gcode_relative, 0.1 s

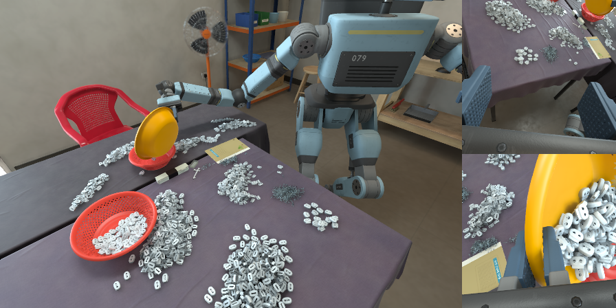R 337 -827 186, 85 35 -39, 35 -93 -8, 12. L 558 95 374, 24 -90 -35, -95 -30 10, 94. Camera 1162 -513 650, -79 -7 -61, -8 100 -1

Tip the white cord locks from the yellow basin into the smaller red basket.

T1 G91 G1 X-1.0 Y-4.8 Z0.7 A2.1 B-0.5 C0.0 S0.2
